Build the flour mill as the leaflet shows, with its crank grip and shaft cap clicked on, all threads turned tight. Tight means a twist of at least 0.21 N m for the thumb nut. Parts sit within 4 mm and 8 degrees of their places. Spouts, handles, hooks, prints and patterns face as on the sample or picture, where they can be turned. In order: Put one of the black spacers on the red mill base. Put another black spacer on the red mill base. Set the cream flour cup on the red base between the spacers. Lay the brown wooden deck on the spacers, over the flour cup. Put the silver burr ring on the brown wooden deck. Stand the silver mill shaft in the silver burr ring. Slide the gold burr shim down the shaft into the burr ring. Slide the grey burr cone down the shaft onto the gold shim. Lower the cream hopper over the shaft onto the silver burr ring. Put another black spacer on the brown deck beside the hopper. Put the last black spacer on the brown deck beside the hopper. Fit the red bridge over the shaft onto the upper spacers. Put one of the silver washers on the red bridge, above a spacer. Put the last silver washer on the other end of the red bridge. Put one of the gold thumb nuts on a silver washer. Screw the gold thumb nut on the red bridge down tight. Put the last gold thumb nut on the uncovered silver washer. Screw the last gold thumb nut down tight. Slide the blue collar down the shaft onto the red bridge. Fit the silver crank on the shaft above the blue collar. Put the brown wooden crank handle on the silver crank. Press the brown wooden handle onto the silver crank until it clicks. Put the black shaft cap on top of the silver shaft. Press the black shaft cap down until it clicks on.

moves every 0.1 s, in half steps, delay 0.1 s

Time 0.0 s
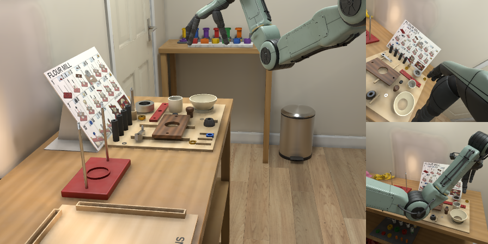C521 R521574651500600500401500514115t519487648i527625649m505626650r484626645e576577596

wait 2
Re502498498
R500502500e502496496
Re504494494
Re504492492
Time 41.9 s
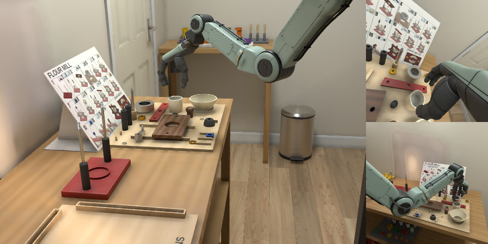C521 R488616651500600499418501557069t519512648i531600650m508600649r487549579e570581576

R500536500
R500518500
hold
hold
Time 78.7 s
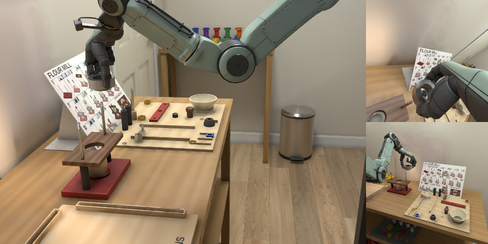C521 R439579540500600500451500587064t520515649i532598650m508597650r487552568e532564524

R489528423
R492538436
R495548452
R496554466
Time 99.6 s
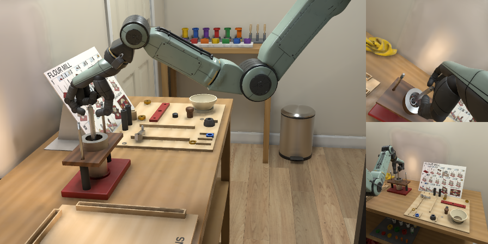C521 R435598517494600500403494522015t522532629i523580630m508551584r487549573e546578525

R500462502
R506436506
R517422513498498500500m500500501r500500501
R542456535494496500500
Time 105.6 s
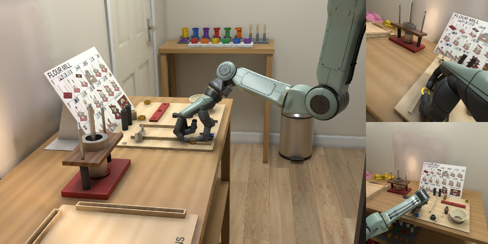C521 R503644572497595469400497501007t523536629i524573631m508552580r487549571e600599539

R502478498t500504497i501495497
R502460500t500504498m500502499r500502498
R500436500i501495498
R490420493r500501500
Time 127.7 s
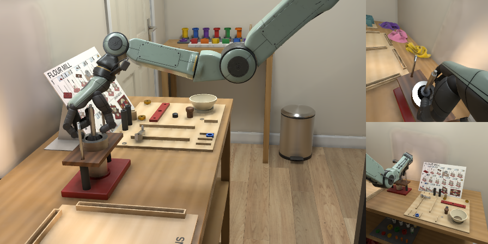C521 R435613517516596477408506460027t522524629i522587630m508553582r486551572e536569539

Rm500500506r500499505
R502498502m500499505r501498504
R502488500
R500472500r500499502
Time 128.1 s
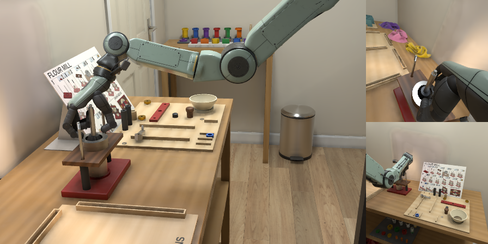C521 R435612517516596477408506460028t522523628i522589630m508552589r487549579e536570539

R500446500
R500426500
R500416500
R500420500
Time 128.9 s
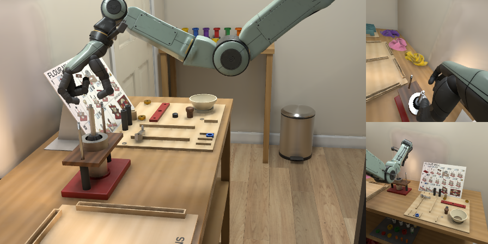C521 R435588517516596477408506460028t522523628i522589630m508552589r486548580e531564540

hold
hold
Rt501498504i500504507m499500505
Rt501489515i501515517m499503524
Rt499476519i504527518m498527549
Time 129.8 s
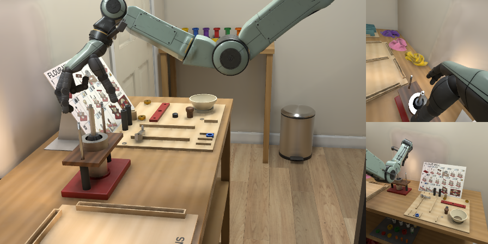C521 R435588517516596477408506460110t521490648i529623649m507613650r486548580e531564540

Ri501501500
hold
hold
hold
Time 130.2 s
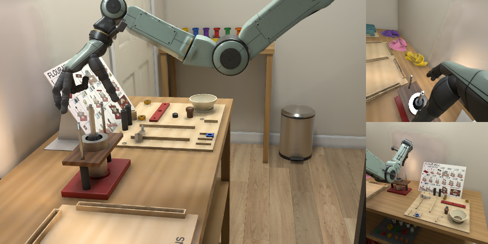C521 R435588517516596477408506460115t519487647i531626649m508626650r486548580e531564540

R500482500
R504462506
R516446525502500500500
R529444548504502502500
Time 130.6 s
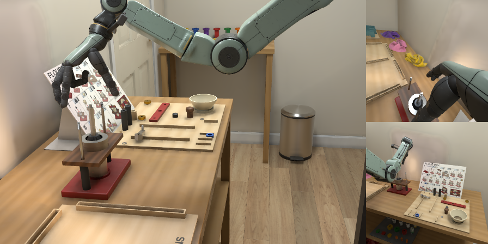C521 R436582518516596477408506460115t519487647i531625649m508626650r486548580e530563540

R542470570504504502500
R551508585504506502500
R556526591504506502500
R556532591504506500500
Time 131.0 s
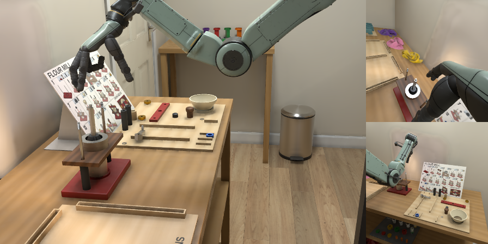C521 R445578534513597480407505464115t519487647i531625649m508626650r486548580e534567546

R554532591506506500500
R554532591506506502500
R556532591506506502500
R556532589504506500500
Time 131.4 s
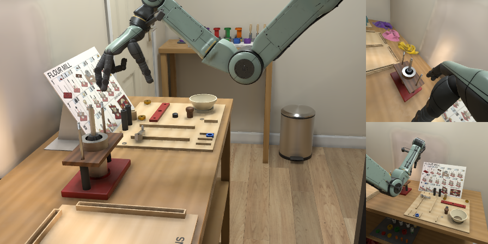C521 R457585554510598483405504469115t519487647i531625649m508626650r486548580e545575554

R554532589504506500500
R554532589506506502500
R554530589506506502500
R554530589506506502500
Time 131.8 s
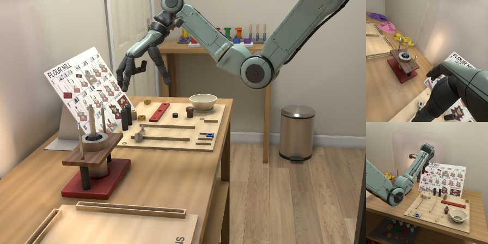C521 R469592574508599486404504474115t519487647i531625649m508626650r486548580e556580560

R554530589506506502500
R554532589506506500500
R554530589506506502500
R554530589506506502500
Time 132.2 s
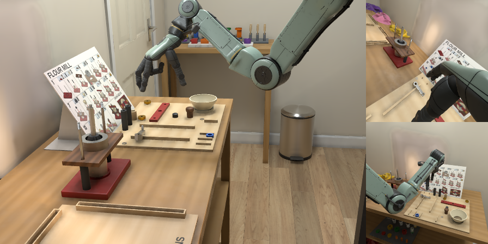C521 R481599594506599489402503479115t519487647i531625649m508626650r486548580e564583565

R554530589506506502500
R554530589506506502500
R554532589506506502500
R553530587506506502500
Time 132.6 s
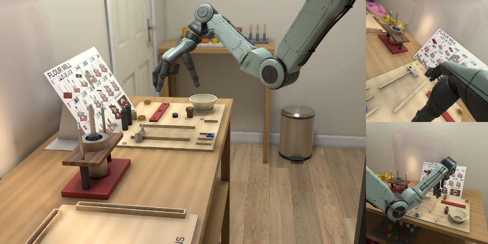C521 R493606614503600493401502483115t519487647i531625649m508626650r486548580e572585570

R553530587506506502500
R554530589506506502500
R554530589506506502500
R553530587506506502500
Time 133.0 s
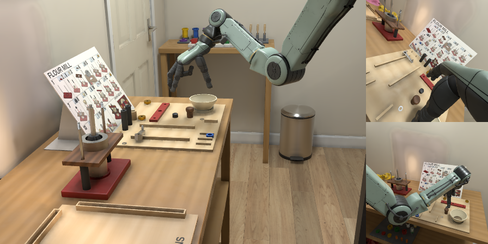C521 R505613634501600496401501488115t519487647i531625649m508626650r486548580e578584577

R549532581506506502500
R542534570506506502500
R525534545
R511534517
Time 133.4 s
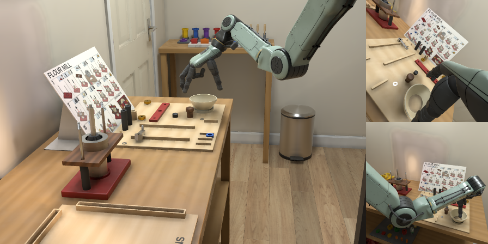C521 R515620651500600499400500492115t519487647i531625649m508626650r486548580e582582583

R502520502
hold
hold
R500500500
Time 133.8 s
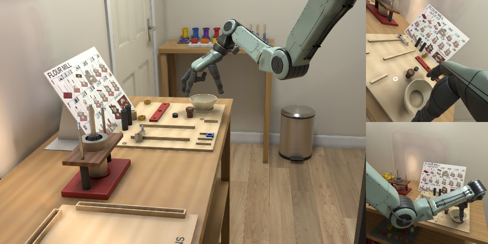C521 R516624652500600500400500492115t519487647i531625649m508626650r486548580e583582584

hold
hold
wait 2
R500512500
R498526500
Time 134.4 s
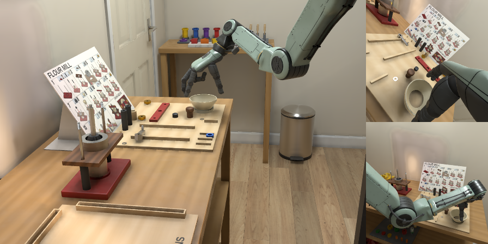C521 R516624652500600500400500492115t519487647i531625649m508626650r486548580e583582584

R498530500
R500524500
R500514500
hold
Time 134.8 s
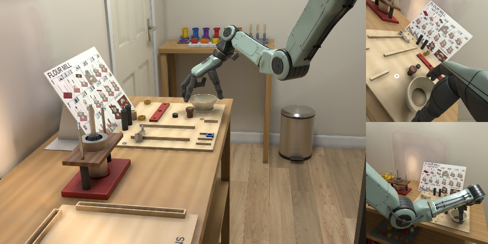C521 R516630652500600500400500492115t519487647i531625649m508626650r486548580e583582583

hold
hold
Rt500506501i500498500m500498500
Rt500510501i500495501m500495500
Ri500494501
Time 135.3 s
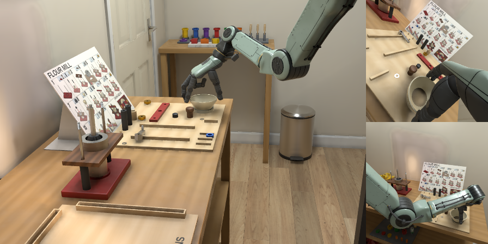C521 R516630652500600500400500492114t520491648i531623650m508625650r486548580e583582583

Rt500506500i500494500m500495500
Rt500500501i500501500m500495500
Rt500500501i500501500m500495500
Rt500506501i500497501m501500500
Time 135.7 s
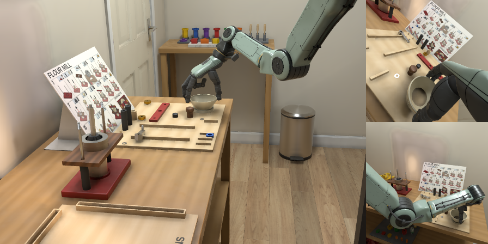C521 R516630652500600500400500492107t520494649i531621650m508619650r486548580e583582583

Rt500512501i500494501m500499501r500501498
Rt500515501i500493501m500496501r500500496
Rm500494500
Rt500512501r500500496
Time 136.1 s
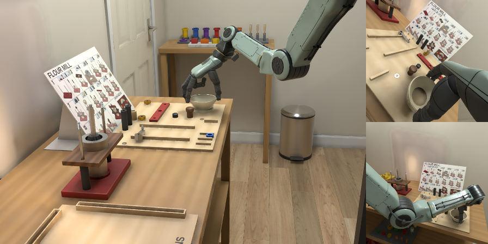C521 R516630652500600500400500492103t519497649i531620650m508620650r486548577e583582583

Ri499493501r500500497
Rr500500497
Rr500501497
hold
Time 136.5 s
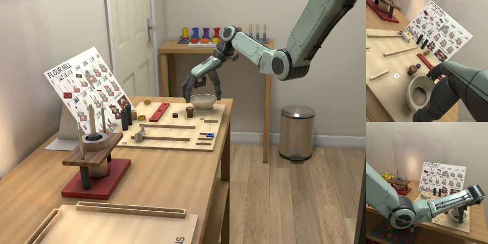C521 R516630652500600500400500492103t519497649i531619650m508619650r486548573e583582583

R500496498t501512501r500501497
R500482500
R498464498r500501497
R491440485
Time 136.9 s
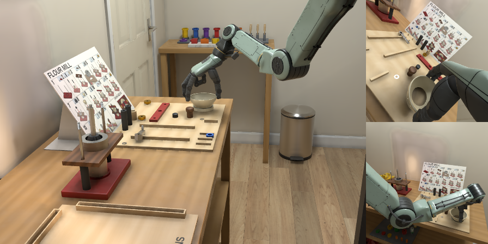C521 R516628652500600500400500492103t520497648i531619650m508619650r486550570e583582583

R480426465
R466436440r500501499
R455452421
R449462413
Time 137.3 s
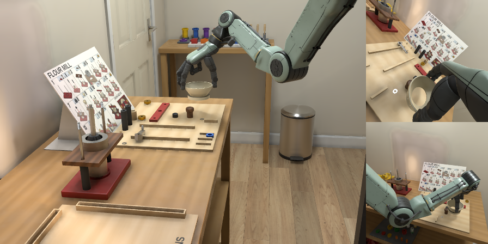C521 R510614643500600500400500492103t520497648i531619650m508619650r486551568e581583580

R447464413
R449464413
R451464413
R448462411
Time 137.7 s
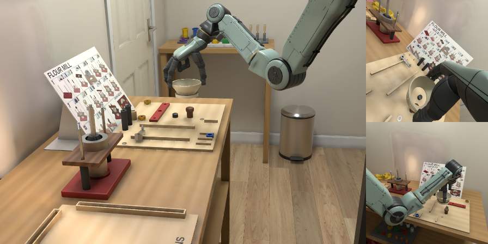C521 R499605623500600501400500492103t520497648i531619650m508619650r486551567e577586572

R448464411
R449464413
R449464413
R449462413
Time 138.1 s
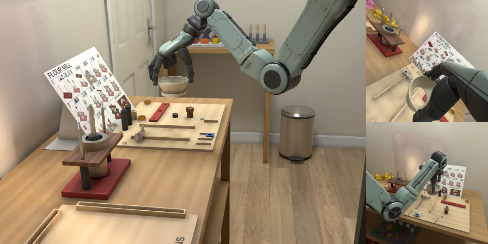C521 R487597604500600500400500492103t520497648i531619650m508619650r486551567e572587565

R449462413
R451462413
R451462413
R449462413
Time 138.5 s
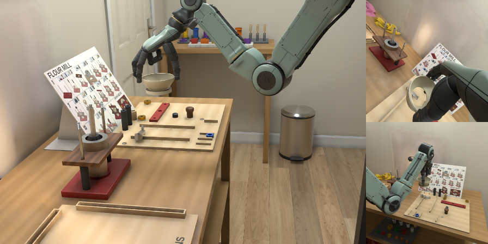C521 R476589584500600500400500492103t520497648i531619650m508619650r486551567e564586559

R449464413
R449462413
R451462413
R449462413
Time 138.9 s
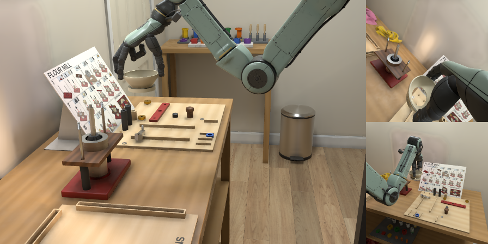C521 R464580565500600500400500492103t520497648i531619650m508619650r486551567e555582552

R449462413
R451462413
R451462413
R449462413
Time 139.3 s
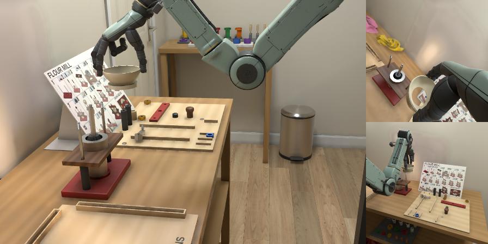C521 R453572545500600500400500492103t520497648i531619650m508619650r486551567e544576544

R449464415
R451466415
R453474419500498502500
R462500432
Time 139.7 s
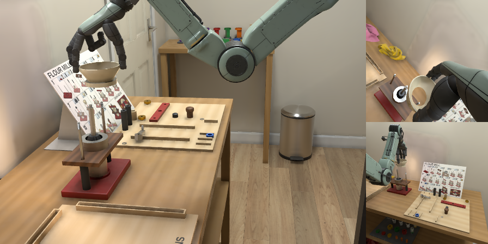C521 R441564526500600500400501492103t520497648i531619650m508619650r486551567e534567534

R473528450
R484546471
R494552492
R500554500
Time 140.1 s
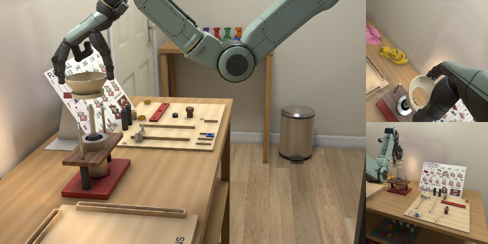C521 R436571516500600501400500491103t520497648i531619650m508619650r486551567e532565528

R502554502
R502554500
R502552500
R500552500
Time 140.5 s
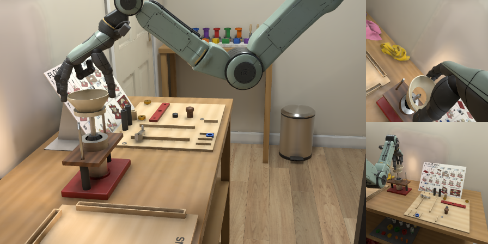C521 R436583516500600500400500491103t520497648i531619650m508619650r486551567e537571528

R500552502
R500544502
R502534500
R502518500
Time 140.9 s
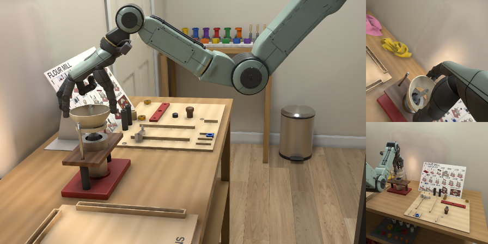C521 R436594517500600500400500491103t520497648i531619650m508619650r486551567e542575528

R500504500
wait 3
Ri500492502m499495501
hold
hold
R500508500
R502516500502500500500
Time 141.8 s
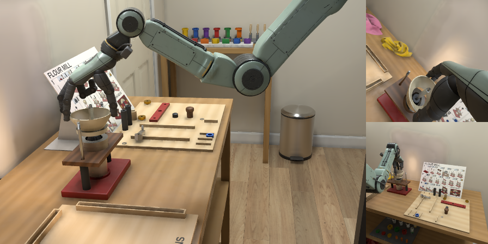C521 R436595516500600500400500491103t520497648i531619650m507619650r486551567e543575528

R502520500504500500500
R502518500504500502500
R502514500
R500510502502500500500
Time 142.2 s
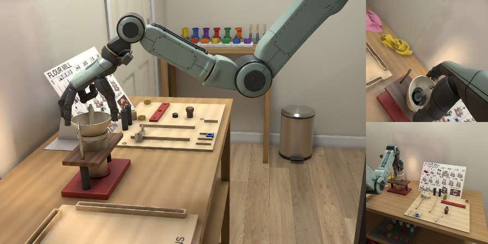C521 R436599517499600502400500491103t520497648i531619650m507619650r486551567e544577528

R498508502
R500510500
R500508500
R500506500
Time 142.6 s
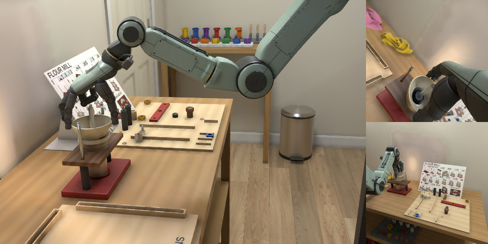C521 R436601517500600503400500491103t520497648i531619650m507619650r486551567e545577528

hold
Rt499512501m501495500
hold
hold
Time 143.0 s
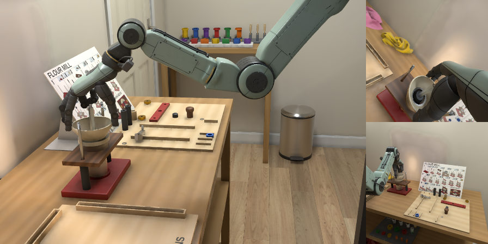C521 R436602517500600503400500491103t520497648i531619650m508619650r486551567e545577528

R502502500t500506501i499496501m500497500
Rt501500500i500501500m499500500
Rt501500500m499501500
Rt501500500i500501500m500501500
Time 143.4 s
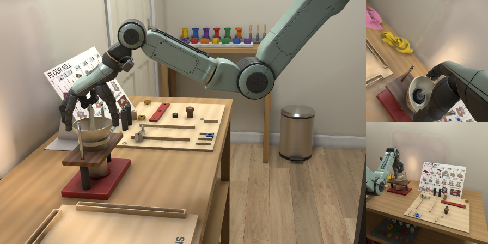C521 R436602517499600503400500491105t519496648i531620650m508620650r486551567e545578528

Rt500499500m500501500
Ri500501500m500501500
Rt500495500i500504499m500504500r500500501
Rt500492499r500498506
Rm500503500r500499506
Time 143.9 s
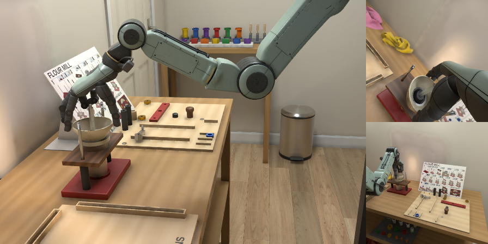C521 R436602517500600503400500491113t519491648i531624649m508623650r486551568e545578528

R500498500i499501500r500499507
R500490500m501501500r500499506
R500480500r500499505
R500476500r500499503
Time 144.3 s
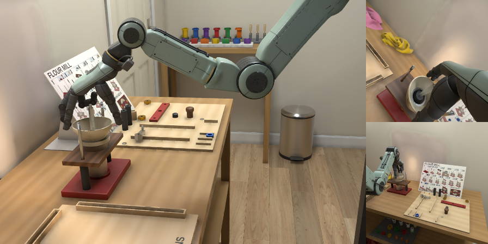C521 R436601517500600503400500491115t519486647i531626649m508625650r486549577e545577528

R500476500
R500486500t500501501
hold
Rt500501500
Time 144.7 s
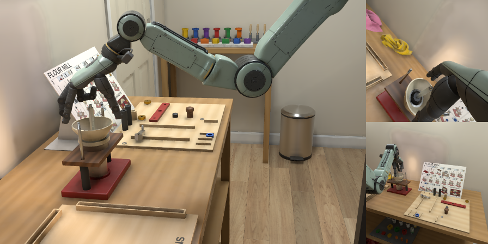C521 R436597517499600503400500491115t519486647i531626649m508625650r486548579e544576528

hold
R500496502t500503501i500496501m500499500
R500482502t500507502i500492501m500495500
R500464502t500510502i500490501m500492500
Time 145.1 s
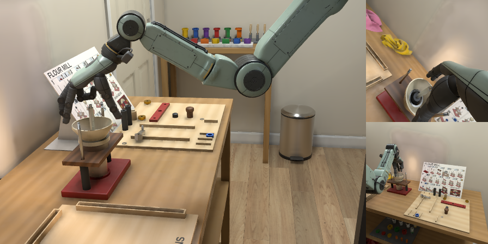C521 R436596517500600503400500491115t519489648i530623650m508625650r486548579e543576528

R501436512t500511501i500490500m500490500
R502418528t501509500i500490500m500490500
R504434558i500490500m500489500
R507468586498500498500i500490500m500489500
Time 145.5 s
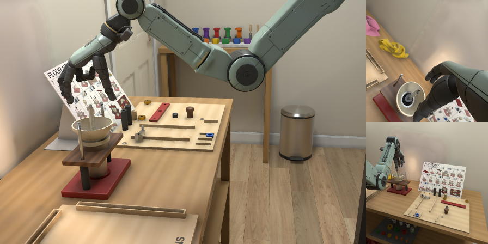C521 R436582521499600503400499491089t520503651i530609650m508612650r486548579e539572529

R508504600t499501498i500490500m500489500
R508530602t499505500i500490500m500489500
R508544598t500509500i500490500m500489500
R508546598t500511500i500489500m500490500
